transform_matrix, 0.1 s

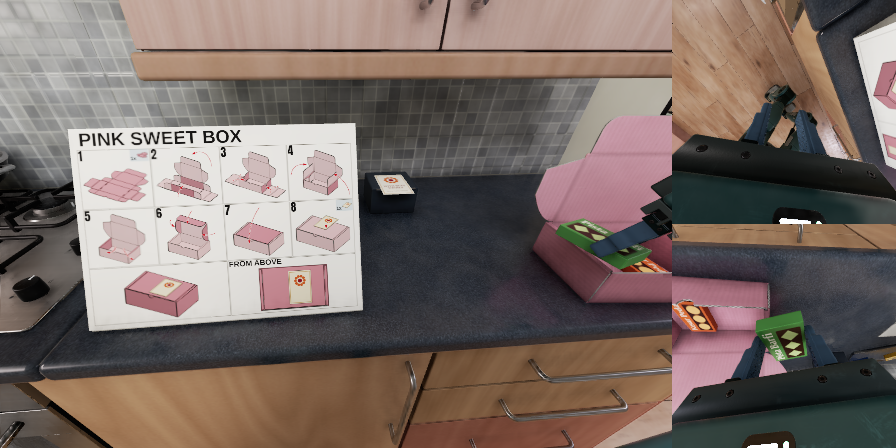R 330 -476 128, 45 5 -89, -14 99 -2, 55. L 264 308 134, -1 0 -100, 64 -77 0, 36. Base. Camera 117 -17 356, 82 -16 -55, -19 -98 0
right matrix: -0.880 -0.141 0.454 0.330 -0.135 0.990 0.046 -0.476 -0.456 -0.021 -0.890 0.128; gripper: 0.055
left matrix: 0.768 0.640 -0.005 0.264 0.640 -0.768 0.000 0.308 -0.004 -0.004 -1.000 0.134; gripper: 0.036
base: 0.000 0.000 0.000

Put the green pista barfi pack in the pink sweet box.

right matrix: -0.881 -0.132 0.455 0.332 -0.127 0.991 0.042 -0.480 -0.456 -0.021 -0.890 0.128; gripper: 0.052
left matrix: 0.768 0.640 -0.005 0.264 0.640 -0.768 0.000 0.308 -0.004 -0.003 -1.000 0.134
